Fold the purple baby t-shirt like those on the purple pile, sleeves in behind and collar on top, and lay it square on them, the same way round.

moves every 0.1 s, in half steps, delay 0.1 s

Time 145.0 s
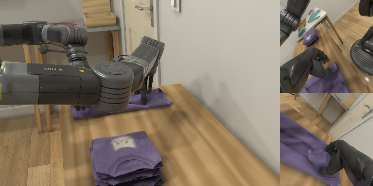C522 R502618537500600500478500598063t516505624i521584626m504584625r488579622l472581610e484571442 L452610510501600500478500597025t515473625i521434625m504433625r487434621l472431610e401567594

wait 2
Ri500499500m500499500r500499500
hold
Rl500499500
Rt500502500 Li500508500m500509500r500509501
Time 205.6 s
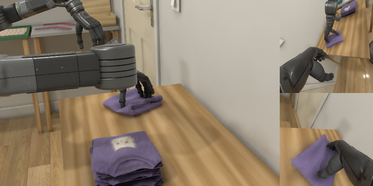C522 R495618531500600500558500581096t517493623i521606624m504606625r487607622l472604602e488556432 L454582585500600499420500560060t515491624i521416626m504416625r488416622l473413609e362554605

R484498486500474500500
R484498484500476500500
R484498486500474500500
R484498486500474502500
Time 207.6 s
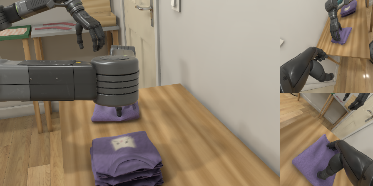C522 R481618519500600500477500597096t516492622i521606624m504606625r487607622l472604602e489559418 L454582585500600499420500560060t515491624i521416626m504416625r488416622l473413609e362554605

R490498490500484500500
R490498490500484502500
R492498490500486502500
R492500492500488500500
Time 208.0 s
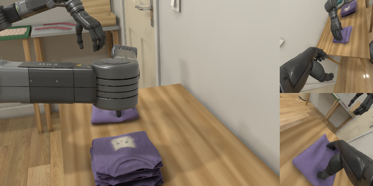C522 R479618517500600500466500594096t516492622i521606624m504606625r487607622l472604602e489561418 L454582585500600500420500560060t515491624i521416626m504416625r488416622l473413609e362554605

hold
Rt501500500
R498498496
hold
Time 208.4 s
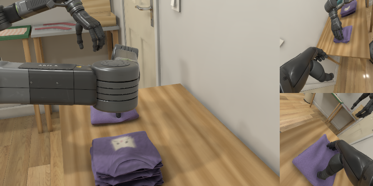C522 R478618516500600500461500592096t516492622i521606624m504606625r487607622l472604602e489562418 L454582585500600500420500560060t515491624i521416626m504416625r488416622l473413609e362554605

hold
hold
hold
hold
Ri500499500
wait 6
Ri500498500
Ri500497501
Ri500496501
Ri500496501
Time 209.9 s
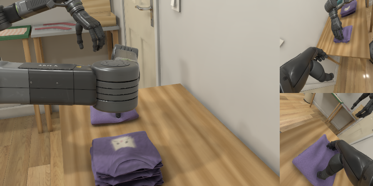C522 R478618516500600500461500592096t516492622i521604624m504606625r487607622l472604602e489562418 L454582585500600500420500560060t515491624i521416626m504416625r488416622l473413609e362554605

Ri500495501
Ri500495501
Ri500495502
Ri500495502
Ri500495501
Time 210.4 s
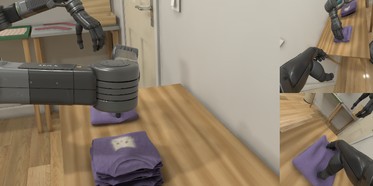C522 R478618516500600500461500592095t516492622i521599626m504606625r487607622l472604602e489562418 L454582585500600500420500560060t515491624i521416626m504416625r488416622l473413609e362554605

Ri500495501
hold
Ri500498500
Ri500499500
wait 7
Ri499499500
hold
hold
hold
hold
hold
Ri500499501
hold
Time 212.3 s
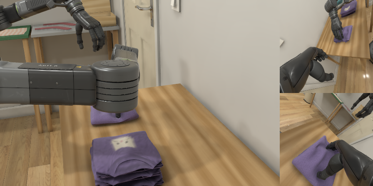C522 R478618516500600500461500592094t516492622i520596626m504606625r487607622l472604602e489562418 L454582585500600500420500560060t515491624i521416626m504416625r488416622l473413609e362554605

Ri501499500
hold
Ri501501499
hold
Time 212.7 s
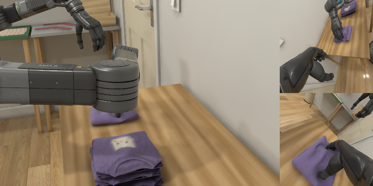C522 R478618516500600500461500592094t516492622i521595627m504606625r487607622l472604602e489562418 L454582585500600500420500560060t515491624i521416626m504416625r488416622l473413609e362554605

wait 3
Ri500499501
Ri500498501
hold
hold
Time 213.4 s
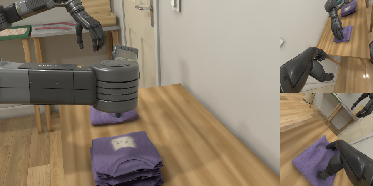C522 R478618516500600500461500592094t516492622i521596627m504606625r487607622l472604602e489562418 L454582585500600500420500560060t515491624i521416626m504416625r488416622l473413609e362554605

hold
Ri499500500
hold
Ri500501500
hold
Ri500501499
Ri500501499
Ri500502499
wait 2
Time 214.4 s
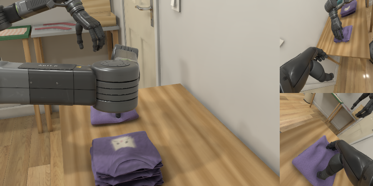C522 R478618516500600500461500592095t516492622i520598626m504606625r487607622l472604602e489562418 L454582585500600500420500560060t515491624i521416626m504416625r488416622l473413609e362554605

Ri501500500
Ri500499501
Ri500498501
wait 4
Ri500500499
Ri500501500
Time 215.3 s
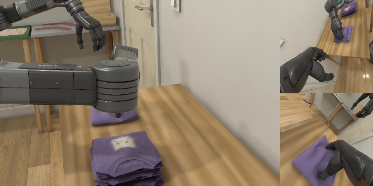C522 R478618516500600500461500592094t516492622i521597627m504606625r487607622l472604602e489562418 L454582585500600500420500560060t515491624i521416626m504416625r488416622l473413609e362554605

Ri500501500
hold
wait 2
Ri500501499
hold
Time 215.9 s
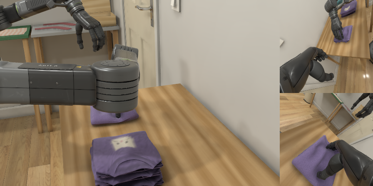C522 R478618516500600500461500592095t516492622i521598626m504606625r487607622l472604602e489562418 L454582585500600500420500560060t515491624i521416626m504416625r488416622l473413609e362554605

hold
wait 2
Ri500499501
R500494498i500498501e500492502
R500488498i500497501e500490502
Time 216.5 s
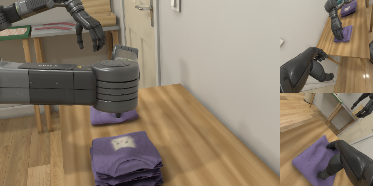C522 R478618516500600500461500592095t516492622i521599626m504606625r487607622l472604602e489562418 L454582585500600500420500560060t515491624i521416626m504416625r488416622l473413609e362554605

R500484498e500490502
R498484498t499497501i500505499e500494502
R498482498t499496501i500508498e500492500
R500480498i500508498e502492500
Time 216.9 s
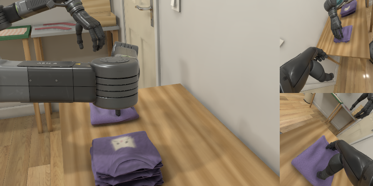C522 R478615516500600500461500592095t516491623i521598626m504606625r487607622l472604602e489560418 L454582585500600500420500560060t515491624i521416626m504416625r488416622l473413609e362554605

R500478496e502490500
R500478496
R500478498
R500482498
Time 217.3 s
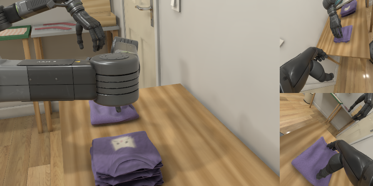C522 R478612516500600500461500592096t515488623i521606624m504606625r487607622l472604602e489558417 L454582585500600499420500560060t515491624i521416626m504416625r488416622l473413609e362554605

R502484498
R502486496
hold
hold
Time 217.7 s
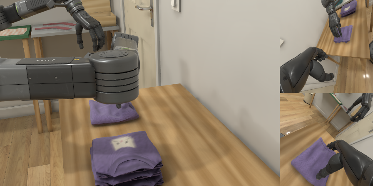C522 R479609516500600500461500592096t515488623i521606624m504606625r487607622l472604602e489556417 L454582585500600500420500560060t515491624i521416626m504416625r488416622l473413609e362554605

R498498498
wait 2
R502496496502500500500t500505501i500495501m500495500r500495500l500496502 L499500482502504500500t500494500i500505500m500505500r500505500l500506500
R506494492504502502500t500511501i500489501m500489500r500489500l501492504 L499502468502508500500t500488500i500511500m500511500r500511500l500511500
R510492490t500511501i500488501m500488500r500489500l501492504 L499504456502510502500t500488500i500512500m500512500r500512500l500511500
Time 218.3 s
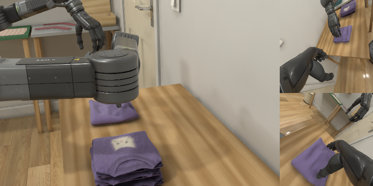C522 R479608516500600500461500592096t515491624i521602625m504604625r488604622l472602604e489556417 L454582584500600500421500562055t515488624i521418626m504418625r488418622l473416609e362554605

R512492488504502502500t500513500i500488500m500488500r500489500 L499504454502512502500t500489500i500511500m500511500r500511500l500510500
R512492490504504500500t499512500i500489500m500488500r500489500l500494503 L499506450502512502500t500496500i500503500m500501500r500506500e512498500
R514492488504504500500t499512500i500489500m500488500r500489500l500492503 L500508446502514502500t501483496i500509498m500504499l500504500e518494499
R512490488504504500500t500513500i500489500m500488500r500489500l500491502 L500508442502514502500t500499500i500502500m500502500
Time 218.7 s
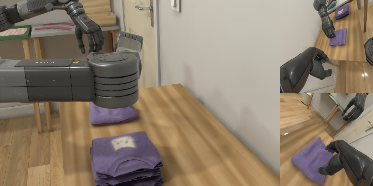C522 R482607514499600503463497593066t515506624i521587626m504588625r488589622l472594608e489557414 L454584575499600501426498568033t515477624i521430626m504429625r488430622l473428609e365554605

R512490488506504502500t500512500i500489500m500488500r500488500l500489501 L500508442502516502500t500495499i500505499m500503500
R512494486506504502500t500510500i500488500m500488500r500488500l500488500 L502512440502516502500t501486496i500509498m500506499
R514494486506504502500t500509500i500495500m500493500r500488500l500489500 L504510436504516502500t499503501i500498500m500501500
R514494488504504502500t500503500i500494500m500495500r500494500l500490500 L504512432504518502500
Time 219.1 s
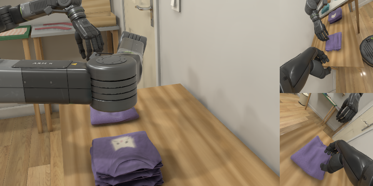C522 R484606512498600507466493594038t515520624i521573626m504573625r488575622l472579609e488557410 L454586563497600503434496575013t516464622i521438624m504434624r488431622l472429609e369554604

R512494486504504502500t500502500m500496500r500496500l500495500 L504512432502518502500m500497501
R512494486506504502500t500499500i500498500m500499500l500496500 L504514432502518502500t500505501
R510494486506504502500t500506499i500497499m500498499 L506514432502518502500e548498491
R510496486506504502500t500502500i500499500m500499500l500499500 L506514430502520502500
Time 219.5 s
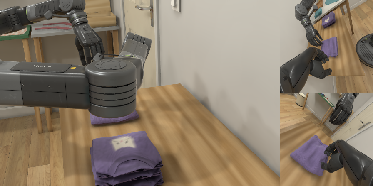C522 R487605510496599510469489594032t515522624i521569626m504569625r488569622l472572609e488559407 L455589550496600506444493583028t515474624i521432625m504432625r488431622l472429609e378555603

R508498486506504502500t500504500i500497500 L508512430504518502500
R508498486506504500500t501508498i500495499m500497499 L508514430504516502500
R506498484506504500500t500500501i501500500m501500500 L508514428506516502500
R506498486506504500500t500498500m500501500 L510514428506516500500
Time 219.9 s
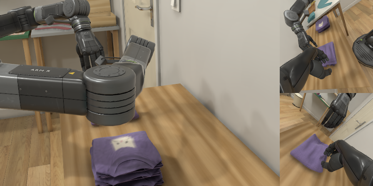C522 R489605508496599514472485595022t515529624i521565625m504567625r488569622l472571609e487560403 L457593536495599509455490589028t515474624i521432625m504431625r488431622l472429609e389555601

R506500486506504502500 L512512428506514500500e565494472
R506502486506504502500i500502500 L512514430506514502500
R506502486506504502500 L512514434506514502500
R506502488506504500500 L512516436506514502500
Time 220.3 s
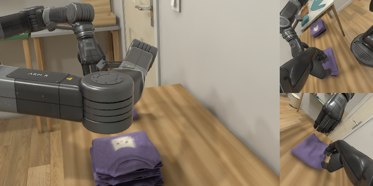C522 R491605505495598518475481595028t515525624i521568625m504569625r488569622l472571609e486562399 L460596522495599514465485593028t515474624i521432625m504431625r488431622l472429609e402554595

R502502490504504500500 L512516440506512502500
R502504490504504502500e496502488 L512518442506512500500
R502504492504502502500 L512518446504512500500
R502504494504502502500 L511520450504510502500
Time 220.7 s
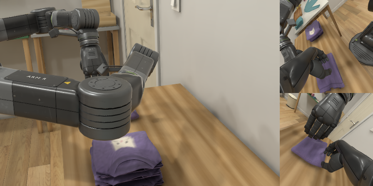C522 R492606503495597522477478595028t515525624i521568625m504569625r488569622l472571609e485563396 L463600510495598519474481595028t515474624i521432625m504431625r488431622l472429609e414555587

R502502496504502500500 L511520454504506502500e539498463
R500504496 L509522460506504500500e535498465
R498504496502500500500 L509522462506502500500
R498506496502500500500 L509522468506500500500
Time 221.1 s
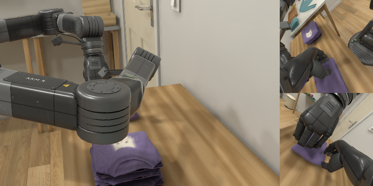C522 R493607502494597524478475594028t515525624i521568625m504569625r488569622l472571609e484564394 L465604501495597523478477595028t515474624i521432625m504431625r488431622l472429609e423555580

R498504498 L509520472504500500500
R496502498502500500500 L504512484
hold
hold
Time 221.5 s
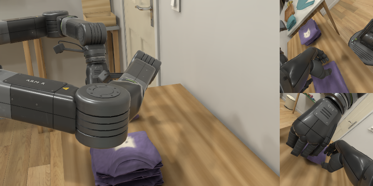C522 R493608501494597525478474594028t515525624i521569625m504569625r488569622l472571609e484566393 L467608497494597525478474594028t515474624i521432625m504431625r488431622l472429609e428556574

R498498502
hold
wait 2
R496498504 L498498504
hold
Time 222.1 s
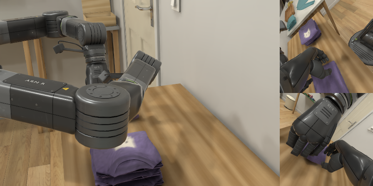C522 R493608502494597525478474594028t515525624i521569625m504569625r488569622l472571609e484566393 L467608497494597525478474594028t515474624i521432625m504431625r488431622l472429609e427556574

hold
hold
R498502502498500500500 L498502500
R498506502496500498500 L498508498498500500500
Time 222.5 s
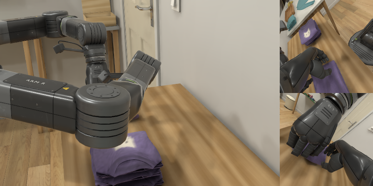C522 R492608502494597525478474594028t515525624i521569625m504569625r488569622l472571609e484566393 L467608497494597525478474594028t515474624i521432625m504431625r488431622l472429609e427556575

R498510502494500498500 L498512498496500500500
R498512500494500498500 L498512500496500498500
R498512500494500500500 L498514500496500498500
R498514500494500498500 L498514500496500498500
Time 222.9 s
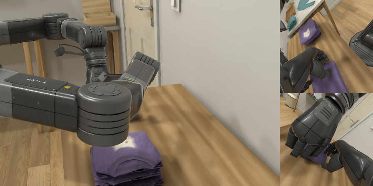C522 R493611502495597522478478595028t515525624i521569625m504569625r488569622l472571609e484566394 L467611497495597523478477595028t515474624i521432625m504431625r488431622l472429609e427558575

R498516502494500498500 L498516502494500498500
R498516502494500498500 L498516502494500498500
R498514502494500500500 L496516502494500500500
R496514502494500498500 L498514502
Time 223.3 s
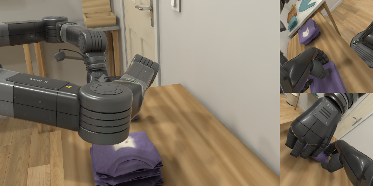C522 R493615502496598518478482596028t515525624i521569625m504569625r488569622l472571609e485566396 L467614497496598519478480596028t515474624i521432625m504431625r488431622l472429609e425562576

R496512502 L498514502496500500500
R498512502496500498500 L498514502496500498500
R498510500496500500500 L498512502496500498500
R498508500496500500500 L498510502
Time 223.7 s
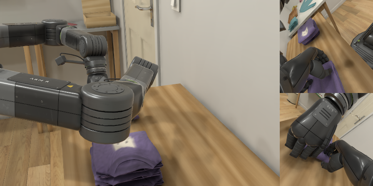C522 R493617502497599515478485596028t515525624i521568625m504568625r488569622l472571609e485566397 L467617497496599516478483596028t515474624i521432625m504431625r488431622l472429609e424564577

R498506500 L498506502498500500500
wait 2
Rm500500501
Ri500499501 Li500500501
Rt500504500i500496500m500496500r500494500l500495500 Lt500495500i500503501m500505500r500506500l500505500
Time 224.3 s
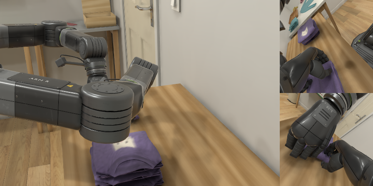C522 R492618502497599514478486596028t515525624i521569625m504568625r488569622l472571609e485566398 L467618497497599515478484596028t515474624i521432625m504431625r488431622l472429609e424566578

Rm500495500 Li500504500
Ri500494500m500495500r500494500l500495500 Lt500495500i500506500m500505500r500506500l500505500
Rt500504500m500495500r500494500l500495500 Lt500494500i500507500m500505500r500506500l500505500
Ri500495500m500494500r500494500l500494500 Lm500505500r500506500l500505500
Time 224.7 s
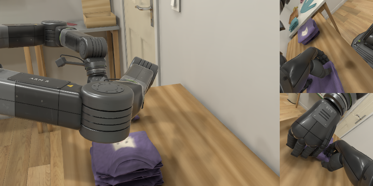C522 R492618503497599514478485596021t515529624i521566626m504564626r488563622l472566609e485566398 L467618497497599515478484596021t515472625i521436626m504436625r488437622l472434609e424566578

Rt500503500i500493499r500494500l500494500 Lt500493500i500507500m500505500r500506499l500506500
Rt500504500i500493499m500494499r500494500l500494500 Lt500497499i500508499m500506500r500506499l500506500
Rt500504500i500493499m500493499r500494500l500494500 Li500508499m500506500r500506500l500506500
Rt500505500i500499499r500494499l500494500 Li500508499m500506500l500506500
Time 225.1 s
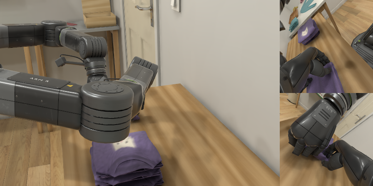C522 R492618503497599514478485596013t515532624i521562626m504559626r488555622l472558609e485566398 L467618497497599515478484596014t514471626i521443626m504442626r488444621l472441609e424566578

Rt500506500m500494500r500494499l501494500 Li500506499m500506499r500505500l501506500
Rt500506500m500494500r500495500l501494500 Li500506499m500506499r500506500l501506500
Rt500507499m500498499r500496500l501495500 Li500506499m500506500r500506500l501505500
Rt500509499i500501500 Lm500506500
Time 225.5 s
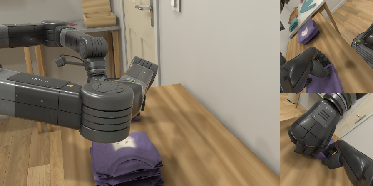C522 R492618503497599514478485596010t515534626i521562625m503556627r487548622l472551610e485566398 L467618497497599515478484596009t515472625i522448626m504448626r488450622l473449610e424566578

Rt500506498i499500500m501495498r500504500l500503500 Lt501492499i499503499m500502499
Rt500509497i499497499m501493498 Lt501486497i499505498m501502498
Rt501513496i499494499m501492498 Lt502482496i499507498m501503498
Rt501514496m500492497 Lm501504498
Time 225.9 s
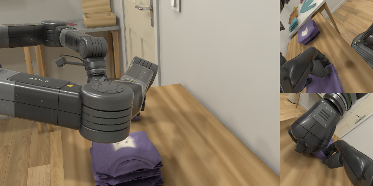C522 R492618502497599514478485596008t515537625i521563625m504556627r487551622l473552610e485566398 L467618497497599515478484596005t515470625i521450625m504450626r488453622l473451610e424566578

hold
Ri500495499 Lt501485496i499507497m500505498
Rr500499500
Ri500494498m501492497
Lm500505498
Rt502514495i500493498m501491497 Lt502482495i499507497m501506497
R498506500t502521492i500490497m501490496 L498500502t503475491i498511495m501507496
R498504500t503522491m501489495 Lt503473491m501508496
R498504498i499489497 L498500502
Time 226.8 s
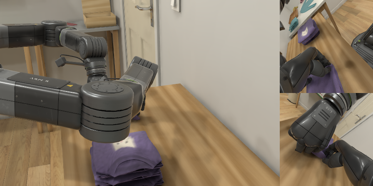C522 R492617502497599514478485596004t515539624i521561625m503555627r487551622l472553610e485566398 L467618497497599515478484596002t514469625i521453624m504451626r488453622l473451610e424566578

Rl500499500 Li500511495
Ri499489496
Rt502521491
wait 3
Li502512495
hold
hold
R498504500 L498500500
R498500500 L498494500
R498494500500500500500e500490500 L498488500
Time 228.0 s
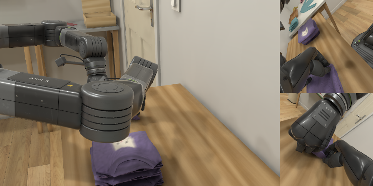C522 R492617502497599514478486596003t515540624i520561625m503555627r487551622l472552610e485566398 L467618497497599515478484596001t513468625i517453624m504451626r488453622l473451610e424565578

R498486500 L498484502
R498482500502500500500 L498480500
R496478500 L496478500
R498474502 L498474500
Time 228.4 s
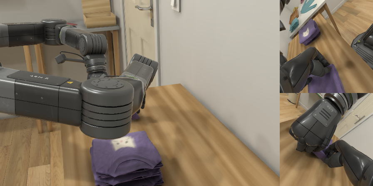C522 R493615502497599514478485596002t515541624i520561625m503555627r487551622l472552610e485564398 L467615497496599515478484596001t513468625i517453624m504452626r488453622l473451610e424564578

R498472504 L498474502
R496474504 L498474502
R496476504 L496474504e500482504
R496476506 L496474506
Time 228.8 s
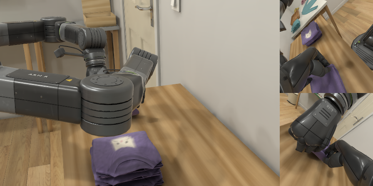C522 R492611503497599515478485596002t515541624i520561625m503555627r487551622l472552610e485562398 L467611497496599515478484596001t513468625i517453624m504452626r488453622l473451610e424562578

R498476506 L498478506
R498476506 L498478506
R498480506 L498480506
R496484506 L496484506
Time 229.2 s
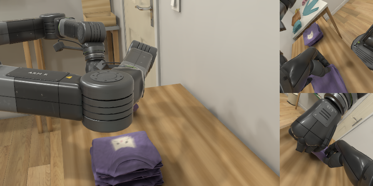C522 R492606504497599515478485596002t515541624i520561625m503555627r487551622l472552610e486561398 L467606498496599515478484596001t513468625i517453624m504452626r488453622l473451610e423559579

L496490504
hold
R498498500
hold
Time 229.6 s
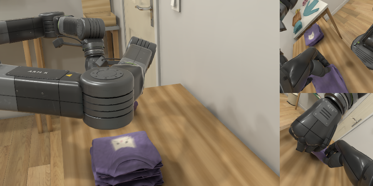C522 R492604505497599515478485596002t515541624i520561625m503555627r487551622l472552610e486560399 L467604499496599515478484596001t513468625i517453624m504452626r488453622l473451610e423558580

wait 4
R498490504 L498492502
R498482506498500500500 L496482506498500500500
R496476510 L496476510496500498500
R494474510496500500500e504478514 L496474512
R494472510496500498500 L496472510496500500500
